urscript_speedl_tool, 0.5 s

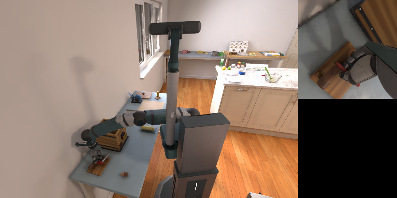R -407 873 626, 1 82 -58, 23 56 80, 5, tips 17 38 123, 21 58 124, 4 57 125. Base. Camera 908, -2 51 86, 100 4 0

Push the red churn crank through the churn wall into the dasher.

speedl(in_tool([-0.020, -0.052, -0.081, 0.02, -0.01, -0.04]), a=5)
rq_move(255)
set_thumb([0.000, -0.001, 0.002])
set_index([0.000, -0.003, 0.000])
set_middle([0.000, -0.002, -0.001])
set_base([0.000, 0.000, 0.000])
